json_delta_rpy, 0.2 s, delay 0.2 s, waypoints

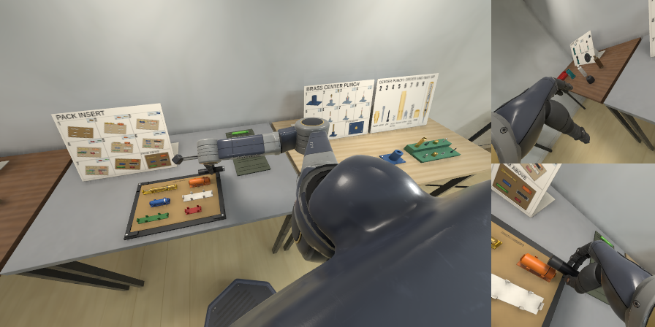R 535 -228 86, 0 0 -100, 89 -45 0, 17, tips 15 31 124, 23 63 125, 6 63 125, -10 42 56, -22 42 51. L 484 426 254, 33 18 -93, -82 -43 -37, 96, tips 15 12 123, 21 -106 124, 4 -106 125, -13 -107 122, -28 -104 102. Base. Head -40 48. Camera 94 -51 626, 51 -43 -74, -64 -77 0

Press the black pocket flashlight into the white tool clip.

{"right": {"position": {"x": -29.3, "y": 85.5, "z": -5.9}, "rotation": {"roll": -0.2, "pitch": 0.0, "yaw": 1.2}, "grip": 0.03, "thumb": {"thumb_x": 3.1, "thumb_y": 30.3, "thumb_z": -13.7}, "index": {"index_x": -1.7, "index_y": -14.6, "index_z": -5.5}, "middle": {"middle_x": -0.4, "middle_y": -15.6, "middle_z": -7.5}, "ring": {"ring_x": -0.1, "ring_y": 0.2, "ring_z": -0.1}, "little": {"little_x": 0.3, "little_y": 0.0, "little_z": -0.1}}, "left": {"position": {"x": -0.1, "y": 0.3, "z": 0.0}, "rotation": {"roll": -0.3, "pitch": 0.1, "yaw": -0.3}}, "base": {"forward": 0.1, "left": 0.2, "turn_left": 0.0}}
